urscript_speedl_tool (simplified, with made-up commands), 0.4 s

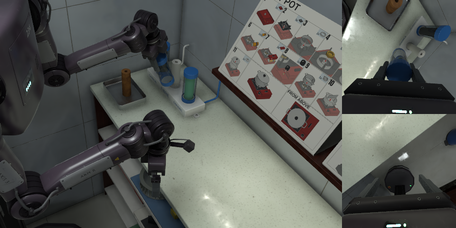R 0 907 717, 0 100 0, 1 0 -100, 110. L 2 844 1211, 26 94 22, 43 -32 85, 57. Base. Camera 1082, 3 67 74, 100 -5 0

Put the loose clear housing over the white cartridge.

right: speedl(in_tool([0.000, 0.000, 0.000, 0.00, 0.00, 0.00]), a=5)
right: rq_move(0)
left: speedl(in_tool([-0.035, 0.209, -0.055, 0.23, 0.18, -1.03]), a=5)
left: rq_move(146)
set_base([0.000, 0.000, 0.000])
